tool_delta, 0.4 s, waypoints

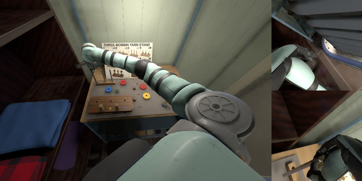R -288 427 514, 0 100 1, -57 -1 82, 1, tips 14 28 90, 16 46 92, 5 37 53. L -210 968 -209, 4 96 -28, 13 -28 -95, 81, tips 13 10 103, 18 -89 104, 3 -90 105. Base. Head -36 48. Camera 1435, 3 77 63, 100 -4 0

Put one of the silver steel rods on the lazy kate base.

R534409495501501500499t501505498i501494496m500500500 L500500500500501500500t500500500 B500500500
